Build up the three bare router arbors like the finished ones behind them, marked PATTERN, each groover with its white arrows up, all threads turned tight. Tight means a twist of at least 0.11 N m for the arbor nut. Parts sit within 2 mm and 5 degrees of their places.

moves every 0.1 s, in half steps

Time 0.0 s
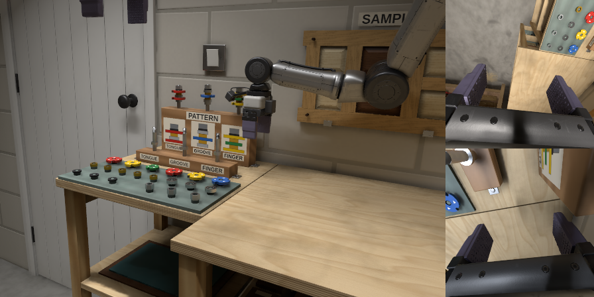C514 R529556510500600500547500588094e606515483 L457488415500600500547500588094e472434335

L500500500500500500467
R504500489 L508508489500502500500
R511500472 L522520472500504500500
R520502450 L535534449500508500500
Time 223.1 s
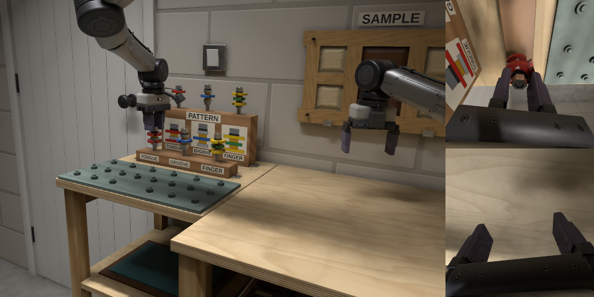C514 R592556467500600500600500493094e630524396 L450559535500600500435500424028e435477462

L500500500500388500500
L502502500500388500500
L500500500500388500500
L498500500500388500500
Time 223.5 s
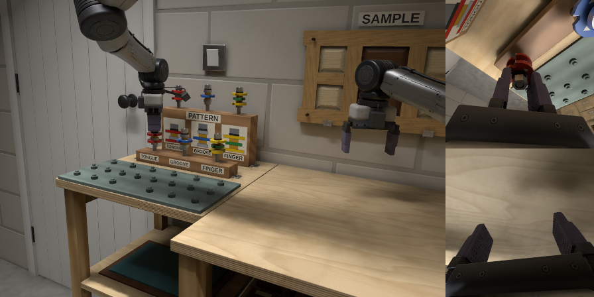C514 R592556467500600500600500493094e630524396 L450559535500600500524500403028e435480461

L500500500500390500500
L502500500500388500500
L500500500500388500500
L498500500500390500500e504508498
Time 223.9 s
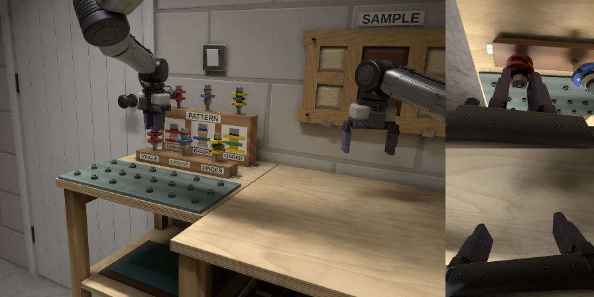C514 R592556467500600500600500493094e630524396 L450559535500600500588500453028e437483460

L500500500500388500500
L500500502500388500500
L502502500500390500500
L500500498500390500500
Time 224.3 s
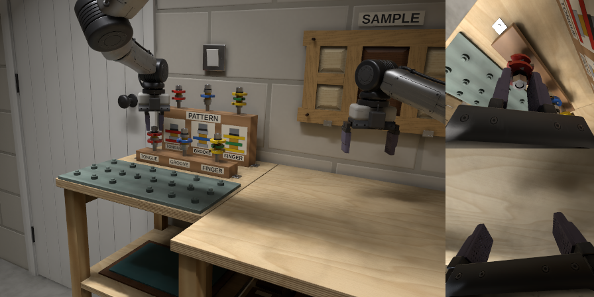C514 R592556467500600500600500493094e630524396 L450559535500600500597500524028e438486459

L500498500500388500500
L500500500500388500500
L500502500500388500500
L500502500500396500500e508514494
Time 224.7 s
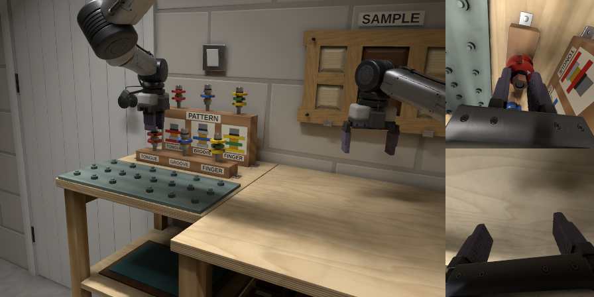C514 R592556467500600500600500493094e630524396 L450559535500600500538500593028e441490457

L500500500500436500500
L498498500500478500500
hold
L500500500500500500482
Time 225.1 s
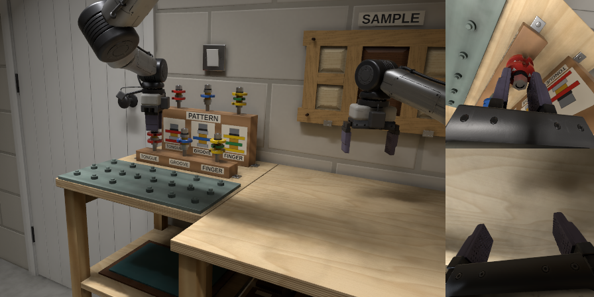C514 R592556467500600500600500493094e630524396 L450559535500600500510500600028e441491457

hold
hold
hold
hold
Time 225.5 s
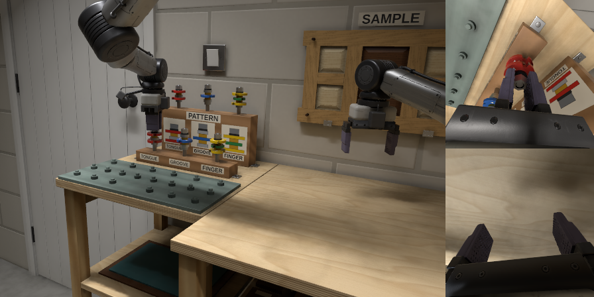C514 R592556467500600500600500493094e630524396 L450559535500600500510500600019e441491457

hold
L502500500500508500500
L502500500500546500500
L502500500500588500500
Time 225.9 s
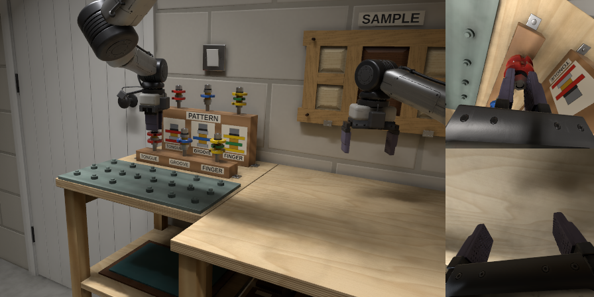C514 R592556467500600500600500493094e630524396 L450559535500600500533500594018e441490457

L500500500500608500500
L500500500500612500500
L500500498500612500500
L500500498500610500500
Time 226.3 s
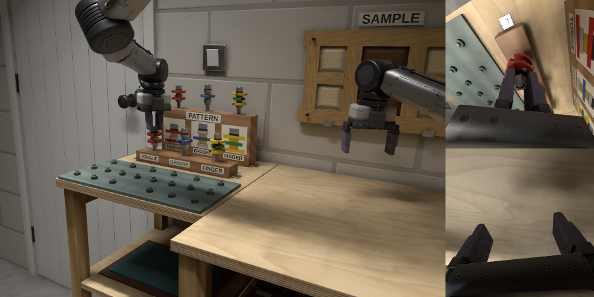C514 R592556467500600500600500493094e630524396 L450559535500600500592500539018e439486458

L500500498500610500500
L500500498500612500500
L500500498500612500500
L500500498500612500500
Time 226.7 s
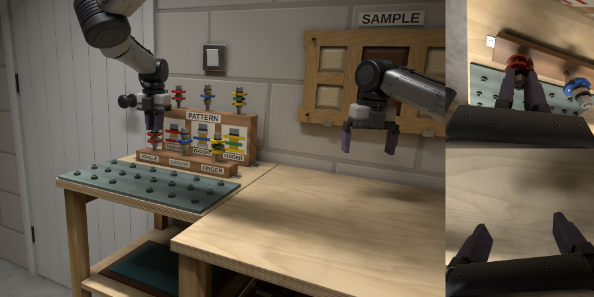C514 R592556467500600500600500493094e630524396 L450559535500600500590500457018e437483460

L500500498500612500500e492480508
L498500498500610500500
L498500498500610500500
L498500498500612500500
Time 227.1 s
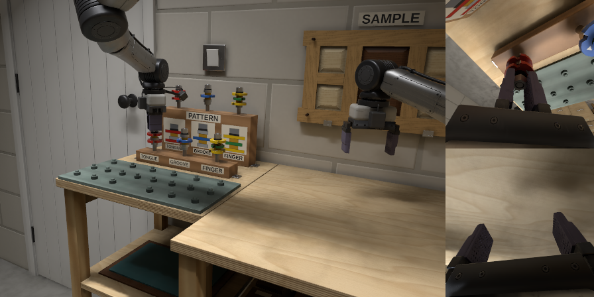C514 R592556467500600500600500493094e630524396 L450559535500600500529500404018e436480461

L498500500500612500500
L498500500500612500500
L498500500500612500500
L498500500500612500500
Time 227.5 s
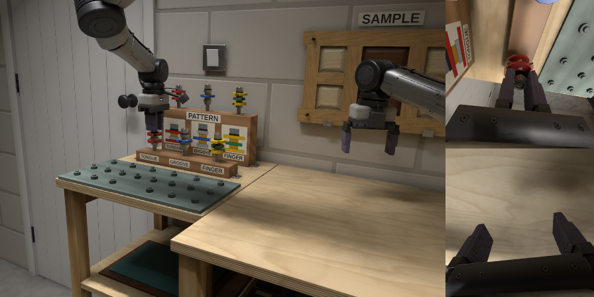C514 R592556467500600500600500493094e630524396 L450559535500600500448501415018e435478462

L498500500500610502500
L498500500500602502510
L498500500500566500500
hold
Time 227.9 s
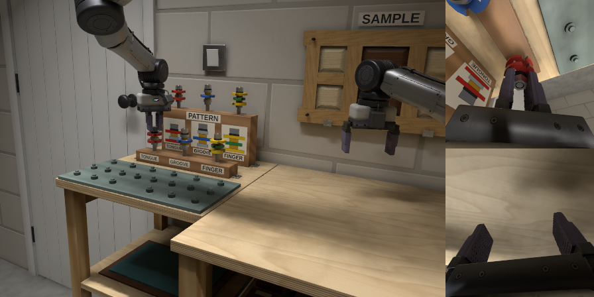C514 R592556467500600500600500493094e630524396 L450559535501600500409501459018e434476463

hold
hold
L502500502500500500500
hold
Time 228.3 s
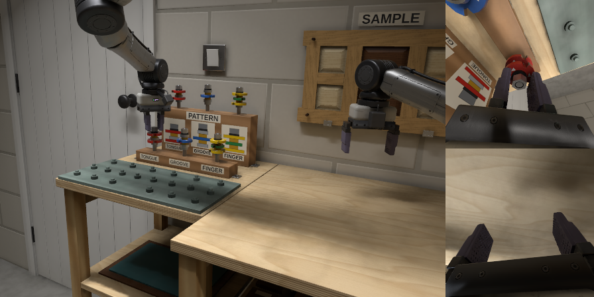C514 R592556467500600500600500493094e630524396 L450559535500600500409500459028e434476463

L500500500
hold
hold
hold
L500500500500454500500
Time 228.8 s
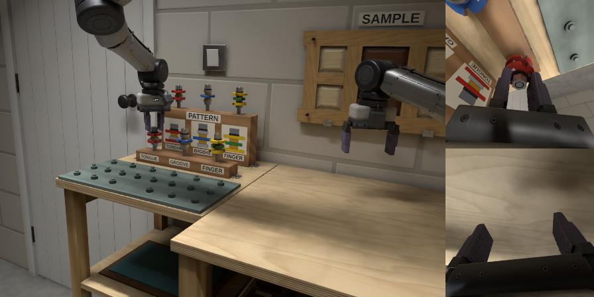C514 R592556467500600500600500493094e630524396 L450559535500600500409500459028e434476463

L500500500500408500500
L502502500500390500500e502506498
L500500500500388500500
L500500500500388500500
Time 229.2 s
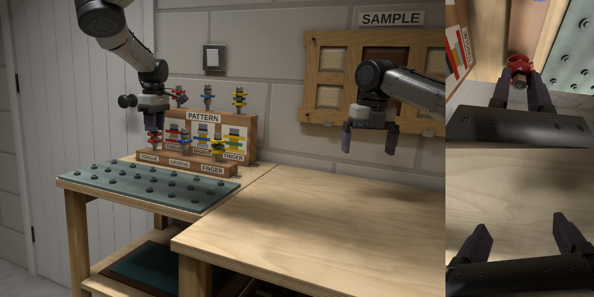C514 R592556467500600500600500493094e630524396 L450559535500600500462500408028e435478462

L500500500498388500500
L500500500500388500500
L500500500500388500500
L500500500500388500500
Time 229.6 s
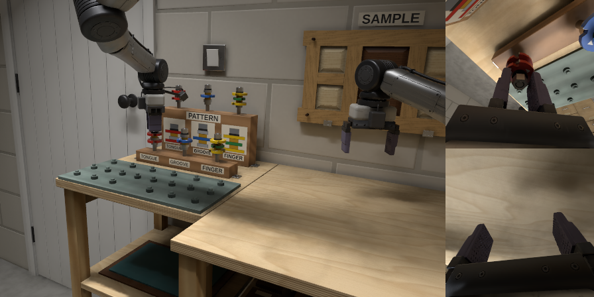C514 R592556467500600500600500493094e630524396 L450559535500600500543500410028e436481461

L500500500500388500500
L500500500500388500500
L500500500500390500500e504508496
L500500500500390500500
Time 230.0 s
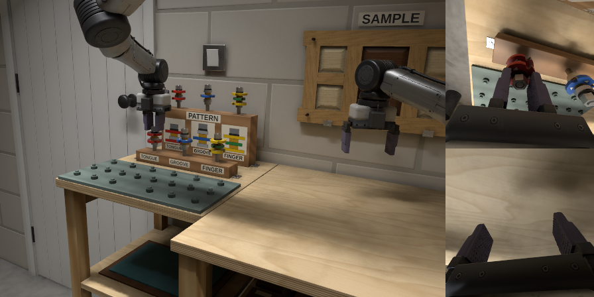C514 R592556467500600500600500493094e630524396 L450559535500600500596500472028e437483460

L500500500500388500500
L502502500500390500500
L500502500500390500500
L498500500500388500500
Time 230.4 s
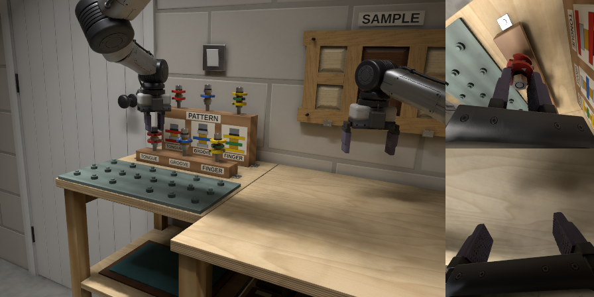C514 R592556467500600500600500493094e630524396 L450559535500600500585500552028e439487458

L500500500500388500500
L500500500500388500500e508514494
L500500500500396500500
L500500500500436500500
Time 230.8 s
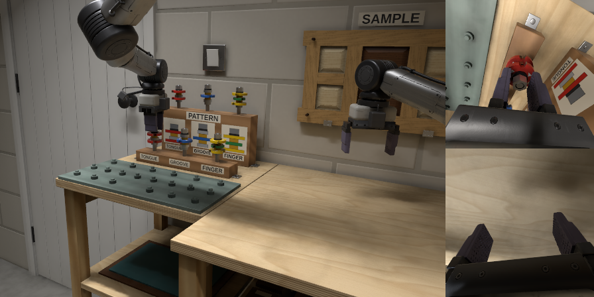C514 R592556467500600500600500493094e630524396 L450559535500600500520500598028e441490457

L502500500500478500500
hold
L500500500500500500483
hold
hold
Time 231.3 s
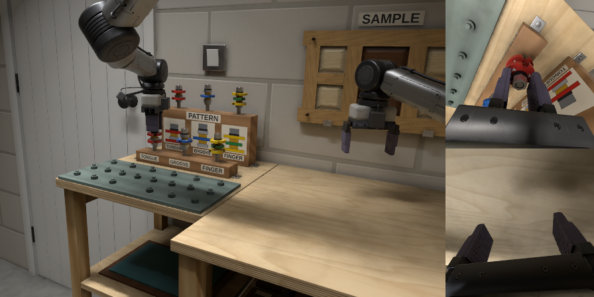C514 R592556467500600500600500493094e630524396 L450559535500600500510500600028e441491457

hold
hold
hold
L500500500500508500500
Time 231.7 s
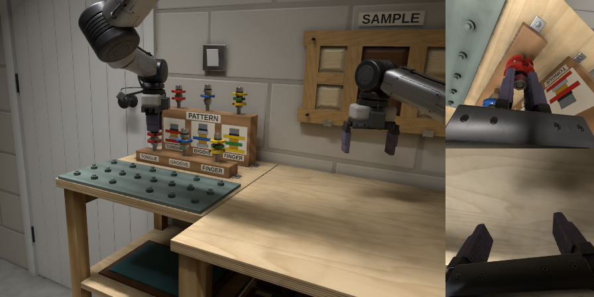C514 R592556467500600500600500493094e630524396 L450559535500600500510500599018e441491457

L500500500500548500500
L500500500500588500490
L500500500500606500500
L500500500500610500500
